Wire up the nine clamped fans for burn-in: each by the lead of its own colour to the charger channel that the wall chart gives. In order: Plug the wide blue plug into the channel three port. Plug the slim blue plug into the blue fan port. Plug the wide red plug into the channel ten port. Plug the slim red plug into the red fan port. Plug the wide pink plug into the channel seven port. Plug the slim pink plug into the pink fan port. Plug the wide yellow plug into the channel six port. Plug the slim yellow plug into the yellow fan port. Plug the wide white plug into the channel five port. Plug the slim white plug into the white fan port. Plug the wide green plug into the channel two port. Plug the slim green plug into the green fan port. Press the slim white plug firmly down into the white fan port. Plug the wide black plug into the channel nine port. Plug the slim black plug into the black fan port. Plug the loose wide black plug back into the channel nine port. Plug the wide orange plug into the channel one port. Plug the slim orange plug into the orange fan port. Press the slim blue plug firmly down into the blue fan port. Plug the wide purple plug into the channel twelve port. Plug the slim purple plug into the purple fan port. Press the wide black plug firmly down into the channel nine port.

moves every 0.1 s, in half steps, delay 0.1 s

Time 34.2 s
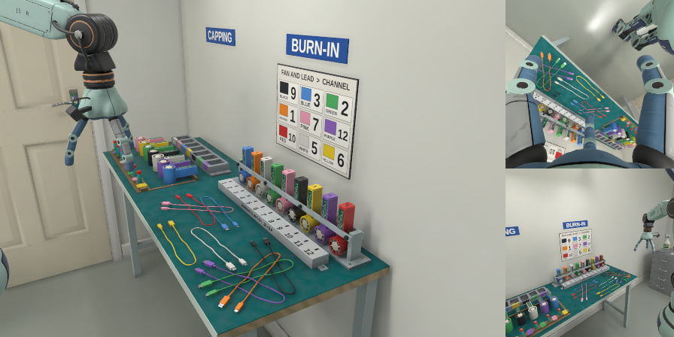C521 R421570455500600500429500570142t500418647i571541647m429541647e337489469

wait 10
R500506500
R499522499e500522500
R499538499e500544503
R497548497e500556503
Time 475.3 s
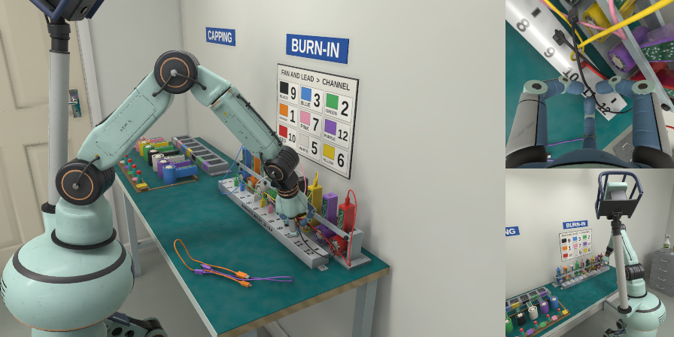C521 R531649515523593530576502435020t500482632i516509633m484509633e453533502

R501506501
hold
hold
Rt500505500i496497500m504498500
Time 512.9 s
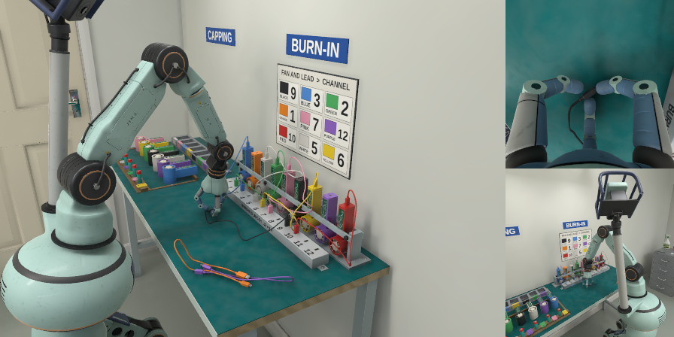C521 R460666575483598509597518485023t500481633i516510632m483510633e437531536

R494506500
Ri504499503
hold
hold
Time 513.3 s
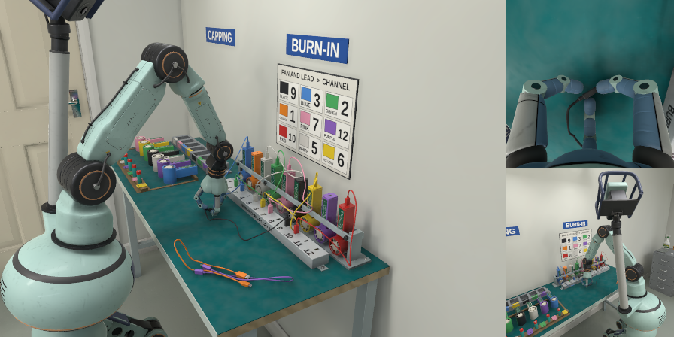C521 R459666576483598509597518485023t500481633i518509632m483510633e437531536

hold
Ri498501499
Ri497501498
hold
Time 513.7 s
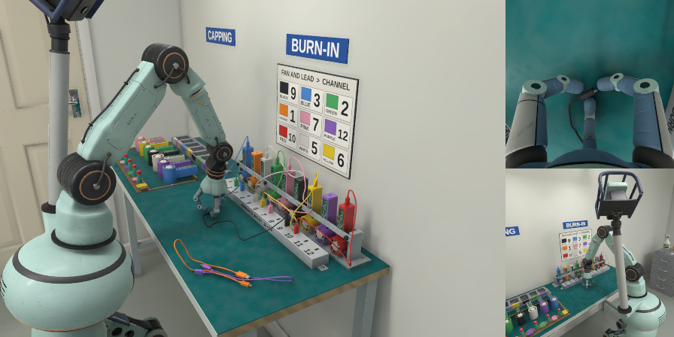C521 R459667575483598509597518485025t500481633i520509635m483510633e437532537

hold
hold
R500494500
R500488500
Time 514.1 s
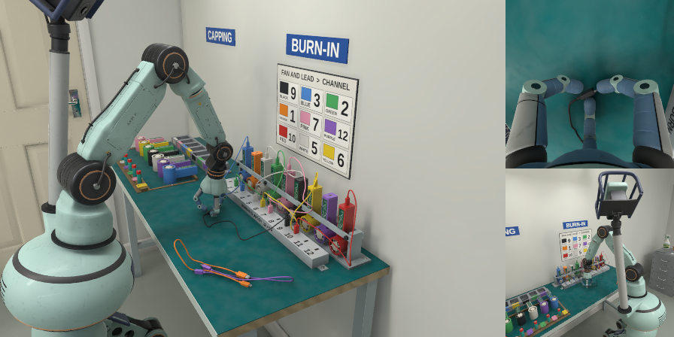C521 R459667575483598509597518485024t500481633i517510633m483510633e437532537

R501482499495500491500
R506478497488498484500
R506484497484498480500
R506490500485500481500
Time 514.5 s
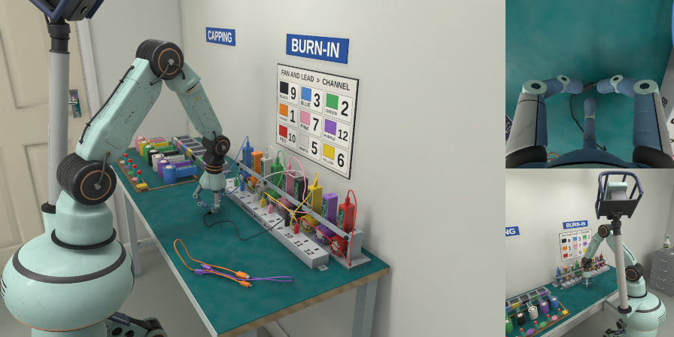C521 R460662575491600503598510485024t500481633i517510633m483510633e434529536

R504496502491500490500
R503498500496500496500
hold
hold
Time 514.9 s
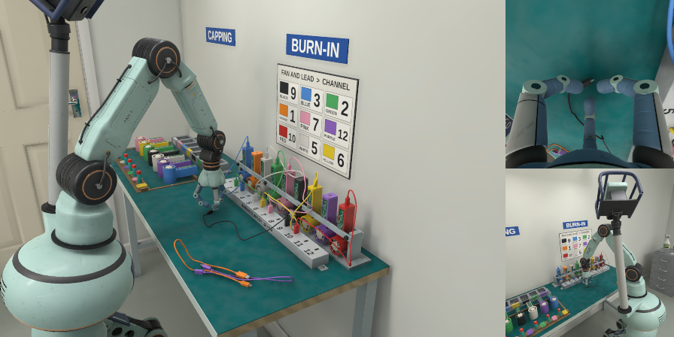C521 R461662575498600497599502484024t500481633i517510633m483510633e431528537

R492502494500498500500
R485506489
R489514494500498500500
R496520498
